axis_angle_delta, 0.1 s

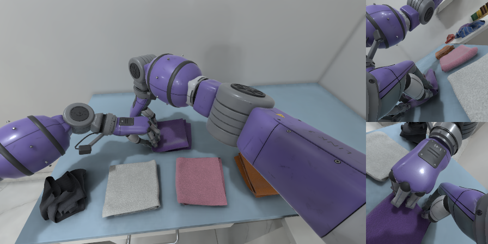R 580 67 851, 4 -43 -90, -8 90 -43, 0, tips 16 38 125, 22 53 126, 4 53 126, -13 47 122. L 497 60 854, 4 -42 -91, -8 90 -42, 1, tips 14 -35 125, 22 -50 126, 5 -53 126, -13 -48 122. Base. Head -6 46. Camera 178 -8 1277, 69 -7 -72, -10 -100 0

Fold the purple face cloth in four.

right position: 0.0 0.1 -0.1; rotation: -0.44 0.79 0.43 0.1; gripper: 0.0; thumb: 0.3 3.4 -1.7; index: -0.2 -2.1 -1.0; middle: 0.1 -1.1 -0.6; ring: 0.0 0.0 0.0
left position: 0.0 0.1 -0.2; rotation: 0.46 0.89 0.08 0.1; gripper: 0.0; thumb: 0.5 -3.6 -1.7; index: -0.3 2.0 -1.0; middle: 0.0 1.2 -0.6; ring: 0.0 0.1 0.0
base: 0.0 0.0 0.0
head: -0.1 0.0
